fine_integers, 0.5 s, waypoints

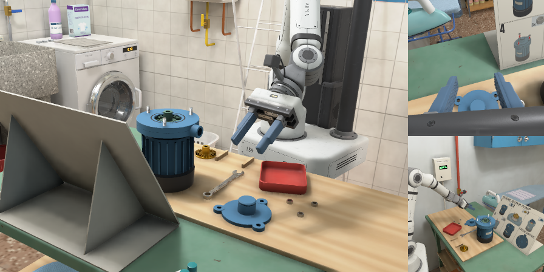R 585 279 174, 81 2 -58, 2 -100 0, 52. Base. Camera 1234 792 493, -67 -66 -35, -71 71 3
58453,27881,17413,-27862,-330,-14282,5245,0,0,0

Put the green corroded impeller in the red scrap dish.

59343,18276,23823,-28526,1860,-14480,5343,3,0,0
